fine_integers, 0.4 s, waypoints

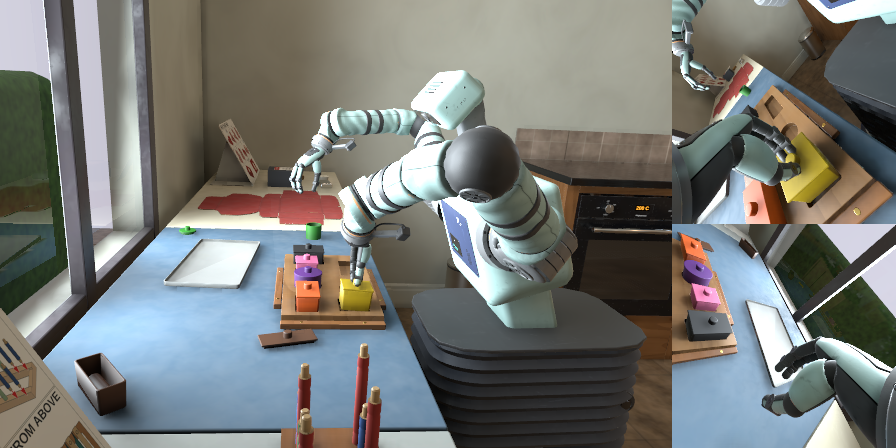R 477 -348 973, 1 1 -100, 86 50 1, 32, tips 13 17 105, 20 61 106, 6 62 105. L 380 83 878, 3 2 -100, 3 100 2, 10, tips 12 -28 105, 20 -51 106, 5 -50 105. Base. Camera 512 1026 1247, -8 -96 -26, -100 7 5
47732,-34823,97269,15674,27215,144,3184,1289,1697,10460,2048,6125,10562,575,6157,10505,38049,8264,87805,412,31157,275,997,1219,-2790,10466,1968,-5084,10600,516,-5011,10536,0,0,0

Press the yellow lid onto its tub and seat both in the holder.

47779,-34721,97226,15676,27215,115,3194,1316,1728,10457,2045,6132,10560,573,6115,10501,38560,8787,86789,316,31484,-297,0,1250,-3175,10370,1958,-4913,10516,514,-4878,10447,-11,-14,-7
